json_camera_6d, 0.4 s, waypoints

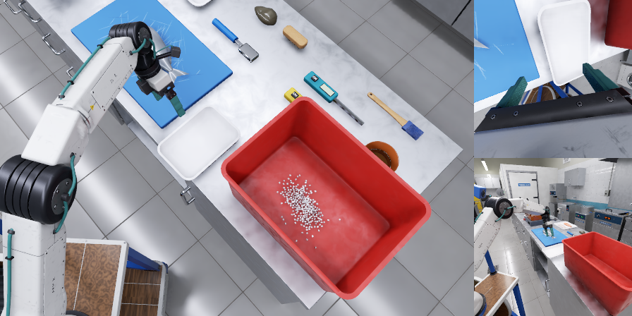R -194 -155 1136, 29 60 75, 64 46 -62, 110. Camera 1127, 0 -36 -93
{"arm": {"position": [-0.194, -0.155, 1.136], "rotation": [0.715, -0.654, 0.248, 0.638, 0.463, -0.616], "gripper": 0.110}}

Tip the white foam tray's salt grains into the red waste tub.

{"arm": {"position": [-0.195, -0.160, 1.128], "rotation": [0.715, -0.653, 0.248, 0.641, 0.471, -0.606], "gripper": 0.110}}
